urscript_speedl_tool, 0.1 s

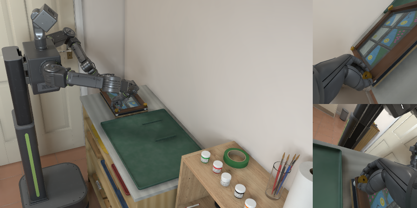R -191 1105 1712, 0 100 0, -96 0 27, 16, tips 13 25 104, 20 54 104, 4 54 104, -8 34 52, -17 33 48. L -326 1105 1992, -1 100 0, -94 -1 -35, 16, tips 15 -25 104, 20 -53 104, 4 -54 104, -8 -34 52, -18 -33 47. Base. Camera 2000, 3 52 85, 100 -6 0

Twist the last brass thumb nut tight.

speedl(in_tool([0.000, -0.001, 0.004, -0.01, 0.00, 1.57]), a=5) # right
rq_move(250) # right
set_thumb([-0.006, -0.020, 0.018]) # right
set_index([0.000, 0.015, 0.005]) # right
set_middle([0.004, 0.009, 0.010]) # right
set_ring([0.000, 0.000, 0.000]) # right
set_little([0.000, 0.000, 0.000]) # right
speedl(in_tool([0.006, 0.001, 0.003, 0.02, 0.00, 1.75]), a=5) # left
rq_move(252) # left
set_thumb([0.000, 0.010, 0.008]) # left
set_index([0.000, 0.000, 0.000]) # left
set_middle([0.000, 0.000, 0.000]) # left
set_ring([0.000, 0.000, 0.000]) # left
set_little([0.000, 0.000, 0.000]) # left
set_base([0.000, 0.000, 0.00])
